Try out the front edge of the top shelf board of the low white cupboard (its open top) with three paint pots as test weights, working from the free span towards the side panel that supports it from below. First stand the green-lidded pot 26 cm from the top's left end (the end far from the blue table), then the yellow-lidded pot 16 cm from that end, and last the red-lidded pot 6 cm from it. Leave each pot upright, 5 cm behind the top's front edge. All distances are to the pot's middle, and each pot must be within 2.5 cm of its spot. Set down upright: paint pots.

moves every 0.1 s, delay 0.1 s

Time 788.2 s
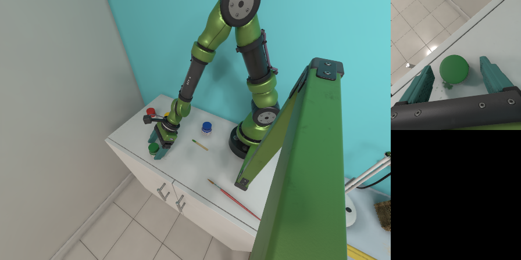C551 R458625328445579472454500589080e527509347

R518477529499506502500
R516479537499510504500
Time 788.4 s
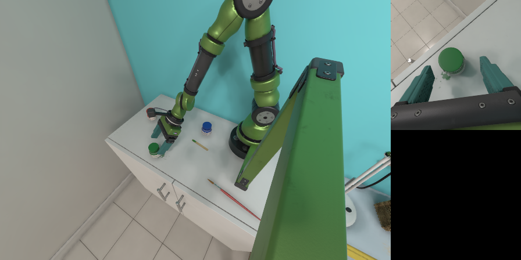C551 R463619333444578473456500590080e535506347

R513483543498513505500
R510489547498514506500
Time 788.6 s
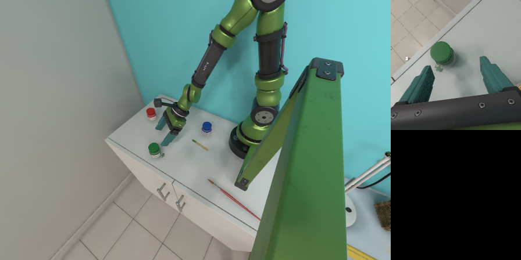C551 R466615342439576477464499593080e541504347

R507495550499514506500
R506500549499514506500
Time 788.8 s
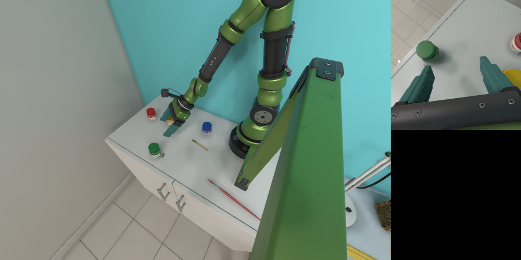C551 R468613353433572483474499597080e543504349

R506502542499512505500
R506504534499509503500
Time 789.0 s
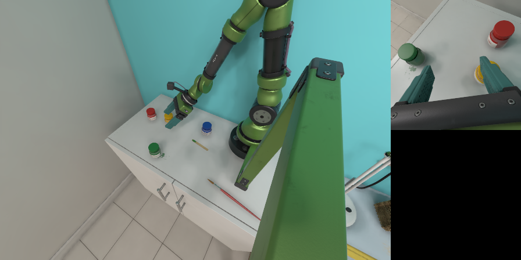C551 R469613363429569489484499599080e542505352

R506504526499506502500
R505503518500504502500
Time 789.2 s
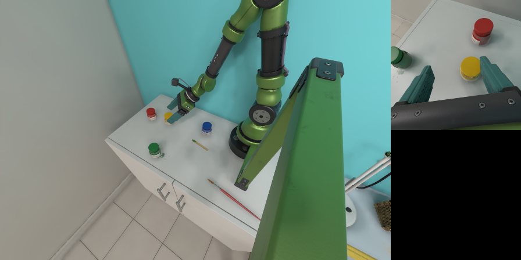C551 R470614368427568492489500599080e541505353

R503502509
hold
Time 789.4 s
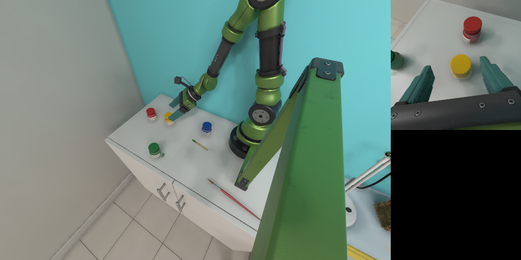C551 R472615373426567494492500600080e540506355

hold
hold
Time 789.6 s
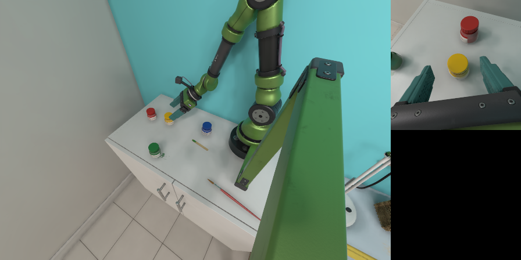C551 R472615373426567495493500600080e540506355

R495506500
R491513500
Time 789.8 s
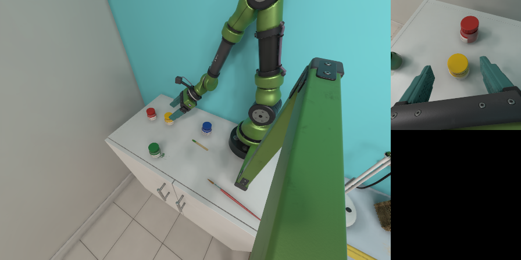C551 R471616373426567495493500600080e538507356

R487518499
R486520499
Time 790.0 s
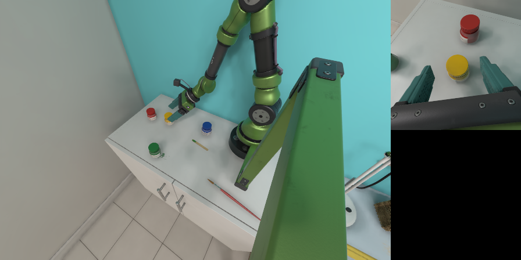C551 R468620373426567494493500600080e533509358

R488519499
R492515499500500500485
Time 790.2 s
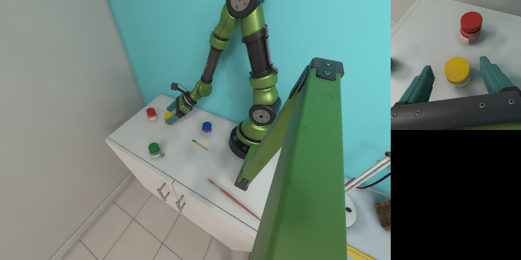C551 R465624373426567494492500600080e528512361

R495511500
R497508500
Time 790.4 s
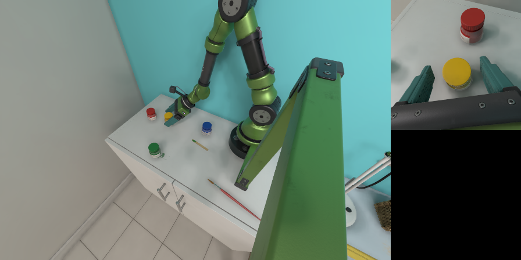C551 R464627373426567494492500600080e525514362

hold
R500501500
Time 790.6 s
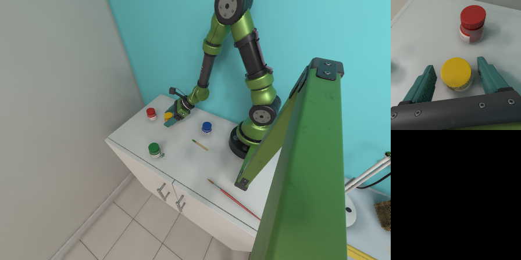C551 R464628373426567494492500600065e524515362

hold
R500500500500500500460
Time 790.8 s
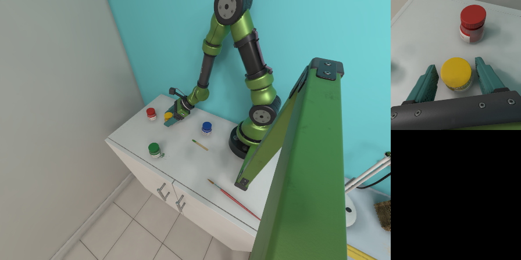C551 R464628373426567494492500600065e524515362

R500500500500500500460
R500500500500500500460
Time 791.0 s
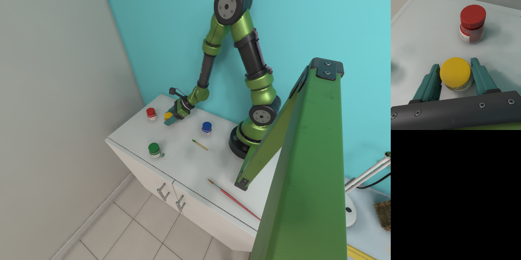C551 R464628373426567494492500600049e524515362

R500500500500500500490
R500496500500500500490
R500488500500500500490
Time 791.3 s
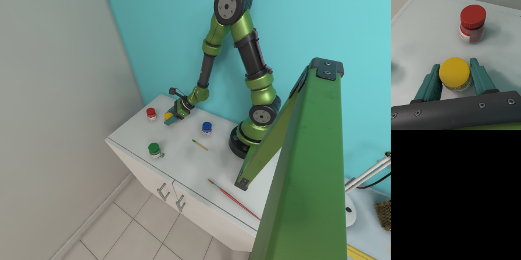C551 R464628373426567494492500600049e524514362

R500481500
R500476500
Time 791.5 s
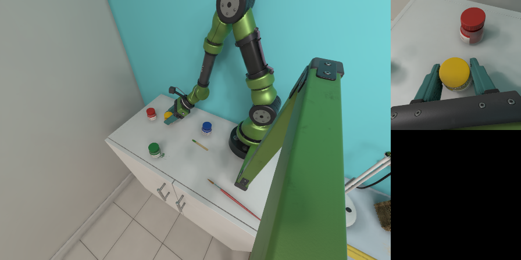C551 R464624373426567494492500600049e528512360

R500479501
R500490501
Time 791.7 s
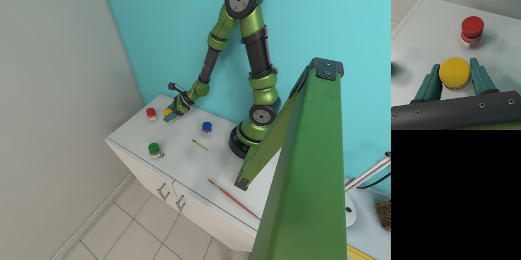C551 R464619373426567495493500600049e533509357

R500498500
hold
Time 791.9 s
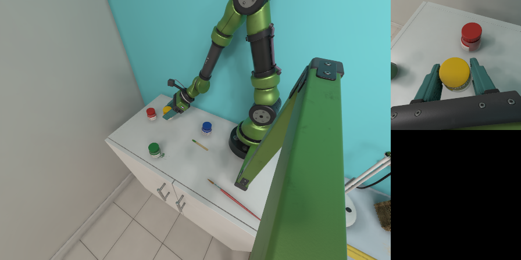C551 R464618373426567494492500600049e533509357

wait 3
R494498493500498500500
R487497486500495500500
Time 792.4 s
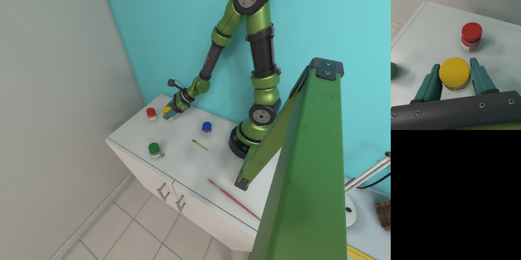C551 R464618373426567494492500600049e533509357

R481496479500492500500
R477496474500489500500
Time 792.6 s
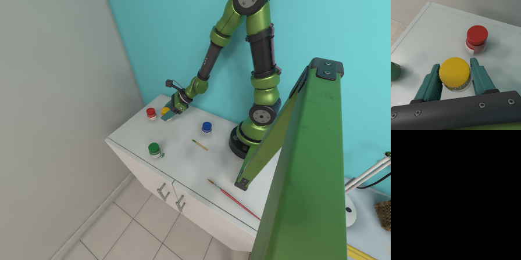C551 R460617369426567491487500599049e532509356

R475496471500486500500
R474497470500484500500e489506506
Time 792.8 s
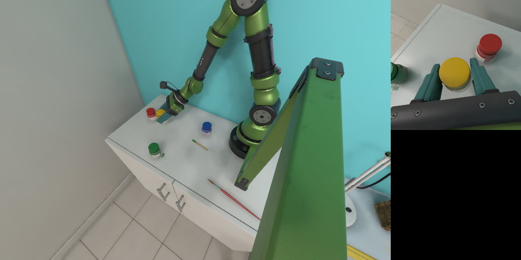C551 R455616363428567484478500598049e530510356

R474499470500483500500
R475501471500484500500
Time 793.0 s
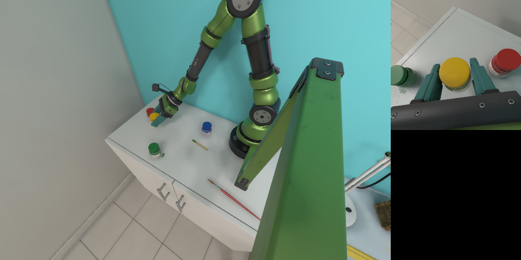C551 R449616356430567475466500594049e527512358

R474505469500484500500
R473509469500485501500
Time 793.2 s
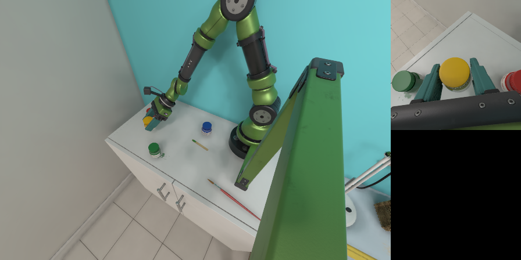C551 R443616349434567467455500589049e522514359

R477515473499489501500
R482520480500493500500
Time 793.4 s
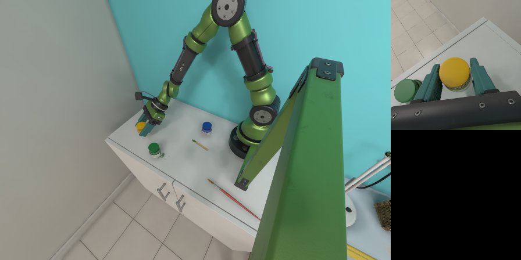C551 R437619343438567459445500584049e517518360

R489519488500497500500
R495515495
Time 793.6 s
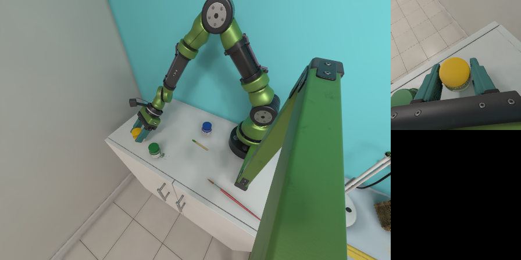C551 R434624339440567457441500581049e512522360

R499510499
R500506500500500500532
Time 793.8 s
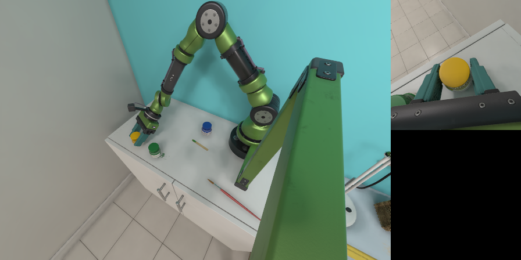C551 R433627338440567456442500581049e511524361

R500503500
hold
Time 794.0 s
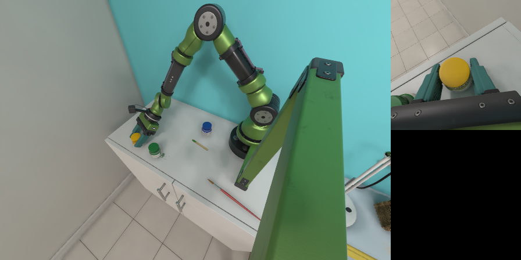C551 R433628338440567456441500581050e510524361

hold
hold
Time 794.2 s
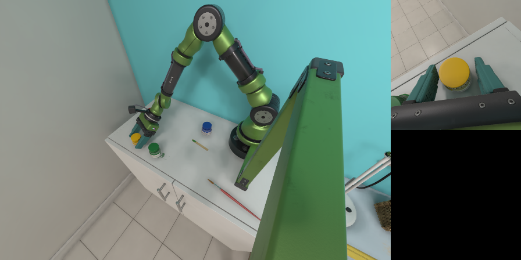C551 R433628338440567456441500581079e510524361

hold
hold
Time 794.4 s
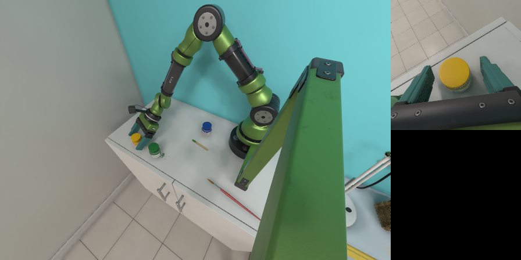C551 R433628338440567456441500581081e510524361

hold
R505494504
R510488510
R513482519500502500500
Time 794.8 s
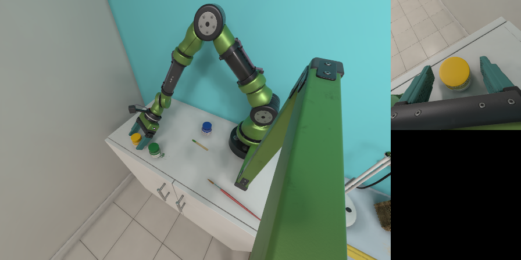C551 R435626339440567456441500581081e513522361

R515478527500504501500
R514477538499509502500
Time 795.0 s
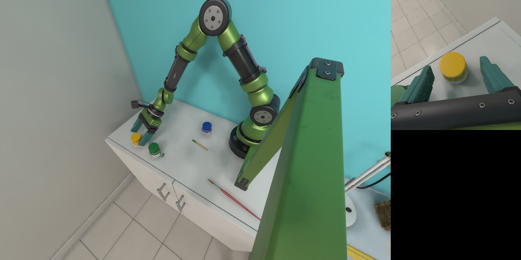C551 R438622344439567458443500582081e518518361

R513480546499514502500
R510486550499517502500
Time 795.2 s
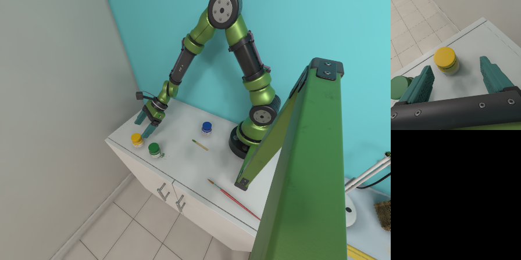C551 R441617353434565463450500587081e523515362

R508491551499517502500
R507496546499514502500
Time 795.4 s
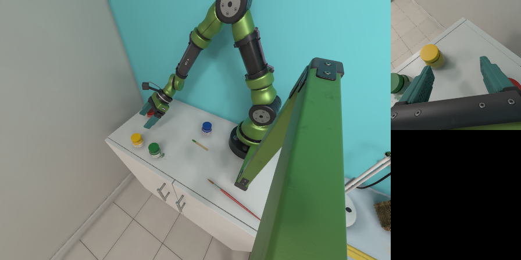C551 R443614364429564471462500593081e526514363

R507501538499511502500
R506503528499508502500
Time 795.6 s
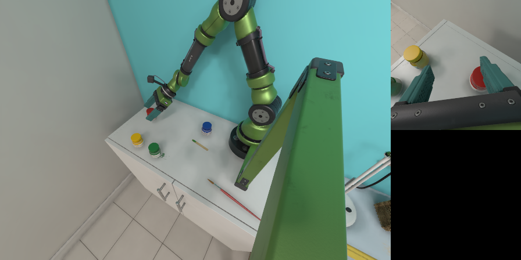C551 R445613374425563478471500596081e527514365

R505503520500505501500
R503502510
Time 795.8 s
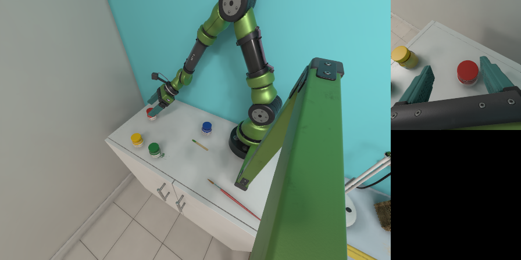C551 R446614380423561481477500597081e527515367

hold
hold
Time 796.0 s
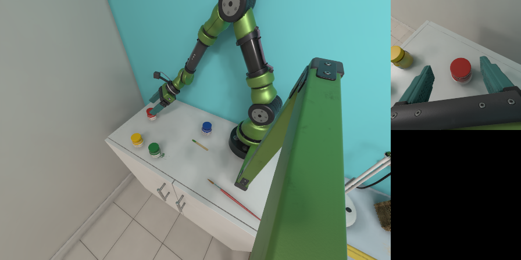C551 R446614381423562482478500597081e527515367

hold
R496507500
R492515499
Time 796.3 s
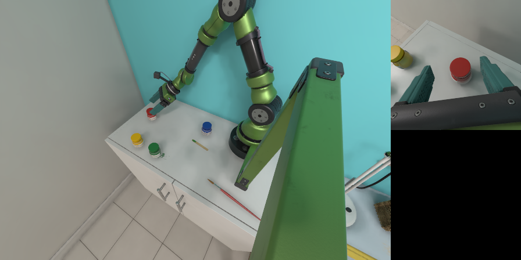C551 R446615381423562482478500597081e526515367

R489521499
R488523499
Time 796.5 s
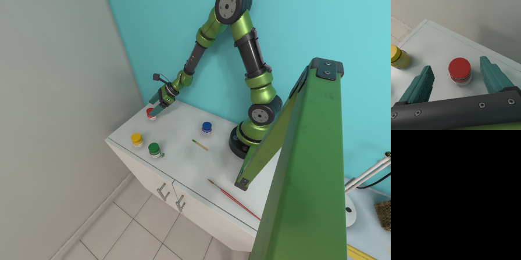C551 R444619381423562482477500597081e522519369

R490521499
R493517499500500500485
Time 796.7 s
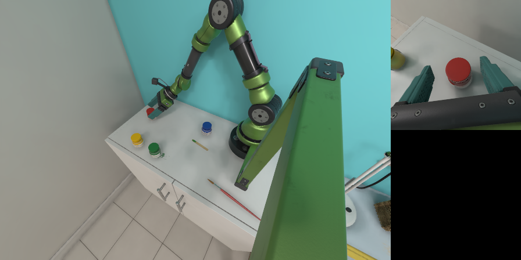C551 R441624381423562482477500597081e519522371

R496512500
R498508501
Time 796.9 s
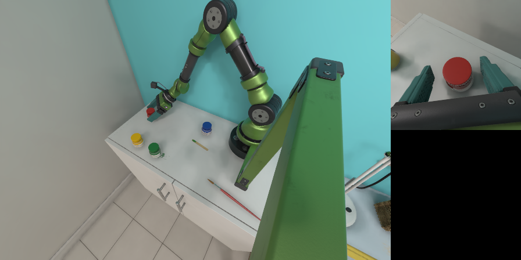C551 R440627381423562482477500597081e517524372

hold
R500501500
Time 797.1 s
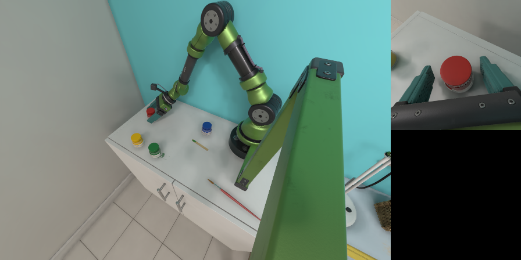C551 R440629381423562482477500597067e516525373

R500500500500500500460
R500500500500500500460
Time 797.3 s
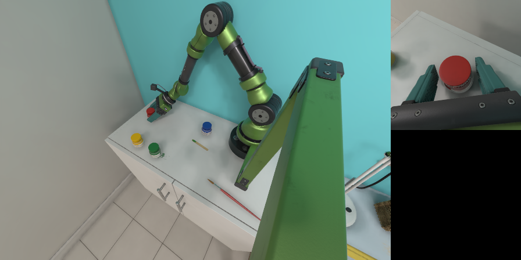C551 R440629381423562482477500597059e516525373

R500500500500500500460
R500500500500500500490
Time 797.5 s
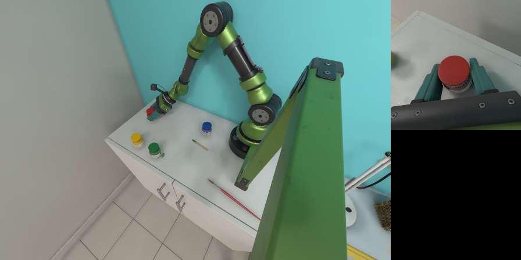C551 R440629381423562482477500597048e516525373

R500499500500500500490
R500492500500500500490
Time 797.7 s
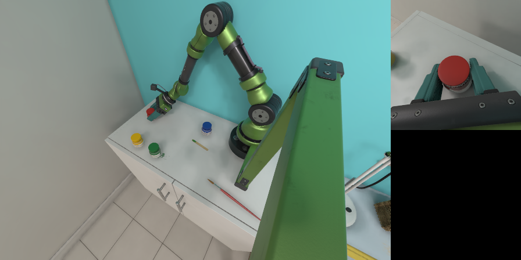C551 R440629381423562482477500597048e516525373

R500484500
R500478500
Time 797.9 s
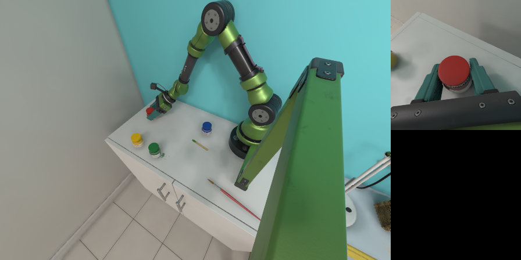C551 R440625381423562482477500597048e518523371

R500476500
R500484500
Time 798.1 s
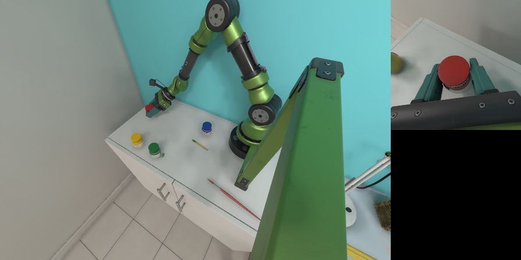C551 R440620381423562482477500597048e521519369

hold
hold
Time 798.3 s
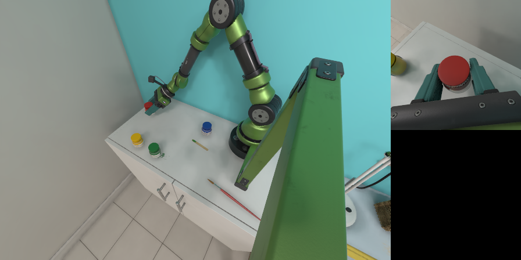C551 R440619381423562482477500597048e521519369

hold
R494498493500498500500
R486496485500494500500
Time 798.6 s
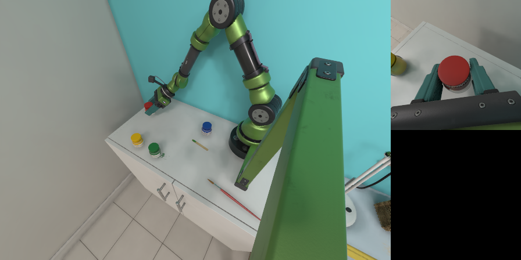C551 R439619381423562482477500597048e521519369

R479496477500490500500
R474496472500486500500
